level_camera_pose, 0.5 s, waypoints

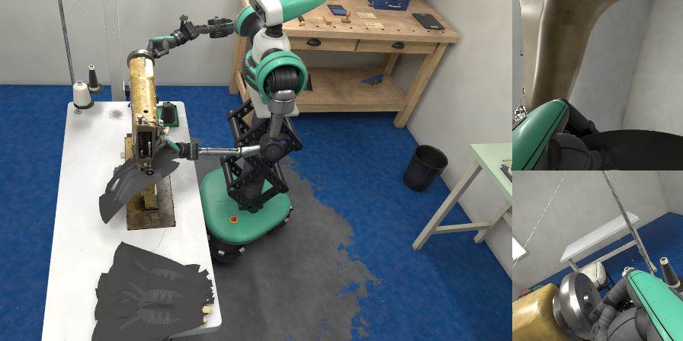R -265 990 1550, -15 38 -91, -99 -1 16, 0, tips 21 44 80, 16 55 126, 6 44 75, -10 40 66, -22 39 59. L -232 1165 1169, -62 9 -78, 38 90 -20, 0, tips 16 -38 126, 23 -51 126, 4 -53 127, -12 -48 122, -28 -49 109. Base. Camera 1367, 12 71 70, 99 -16 0
R434747637485538409401499516000t500500500i500500500m500500500r500500500l500500500 L442791542438509422538590480000t500500500i500500500m500500500r500500500l500500500 B500500500

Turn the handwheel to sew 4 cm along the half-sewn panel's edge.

R433752633488538408401500513000i501493498 L442792541438510422538591481000t501479493i497511496m500507496
